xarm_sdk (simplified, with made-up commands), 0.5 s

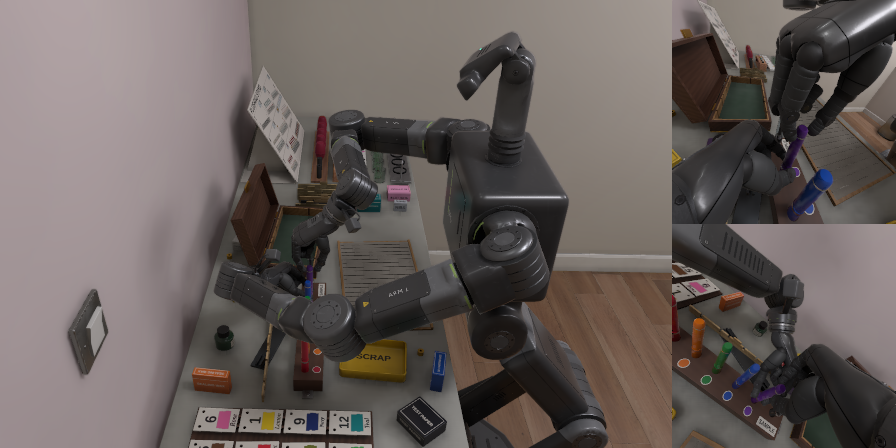R 381 -59 150, 0 1 -100, 99 11 0, 8, tips 16 30 124, 16 62 126, 7 44 74, -9 39 66, -21 39 59. L 385 -59 71, -74 -1 -67, -1 100 0, 3, tips 15 -34 125, 16 -59 125, 7 -45 62, -10 -43 56, -22 -42 51. Base. Camera 310 999 980, 1 -83 -56, -100 -2 2
right.set_servo_cartesian([381.5, -59.1, 149.6, 179.9, -0.3, 96.5])
right.set_gripper_position(75)
right.move_thumb(15.6, 29.8, 124.3)
right.move_index(16.1, 61.9, 125.9)
right.move_middle(6.6, 44.5, 74.3)
right.move_ring(-9.3, 39.4, 66.1)
right.move_little(-21.1, 39.2, 59.2)
left.set_servo_cartesian([385.3, -59.1, 71.2, -179.6, -48.1, -179.5])
left.set_gripper_position(25)
left.move_thumb(15.5, -34.4, 124.5)
left.move_index(15.7, -59.1, 125.2)
left.move_middle(6.9, -45.2, 62.3)
left.move_ring(-10.4, -43.2, 55.7)
left.move_little(-22.0, -41.8, 51.1)
base.move(0.0, 0.0, 0.0)

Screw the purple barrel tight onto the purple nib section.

right.set_gripper_position(0)
right.move_thumb(6.9, 40.8, 123.3)
right.move_index(24.5, 51.1, 124.6)
right.move_middle(6.6, 44.8, 73.6)
right.move_ring(-9.3, 39.4, 65.8)
right.move_little(-20.7, 39.3, 58.5)
left.set_servo_cartesian([385.3, -59.3, 71.4, -179.6, -48.1, -179.6])
left.set_gripper_position(0)
left.move_thumb(17.1, -46.0, 121.3)
left.move_index(17.7, -48.7, 122.3)
left.move_middle(6.9, -45.2, 62.2)
left.move_ring(-10.7, -43.5, 55.5)
left.move_little(-21.6, -41.7, 51.1)
